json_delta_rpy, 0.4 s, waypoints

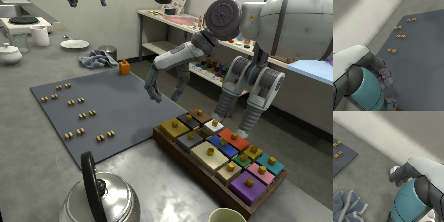R 591 -572 1163, 0 0 -100, 100 0 0, 119, tips 21 -14 152, 30 130 154, 6 130 155. L 653 81 1023, 2 1 -100, -82 57 0, 28, tips 21 -34 153, 34 -82 155, 9 -82 154. Base. Camera 1029 478 1339, -57 -59 -56, -76 64 10

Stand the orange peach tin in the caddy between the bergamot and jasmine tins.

{"right": {"position": {"x": -0.1, "y": -0.1, "z": -0.3}, "rotation": {"roll": 0.1, "pitch": -0.1, "yaw": 0.0}, "thumb": {"thumb_x": -0.1, "thumb_y": 0.1, "thumb_z": 0.0}}, "left": {"position": {"x": -36.4, "y": -150.1, "z": 0.1}, "rotation": {"roll": -0.5, "pitch": 0.0, "yaw": 1.6}, "thumb": {"thumb_x": 0.0, "thumb_y": 0.3, "thumb_z": 0.5}, "index": {"index_x": 0.0, "index_y": -0.2, "index_z": 0.0}, "middle": {"middle_x": 0.0, "middle_y": 0.2, "middle_z": 0.0}}, "base": {"forward": 0.0, "left": -0.1, "turn_left": 0.0}}
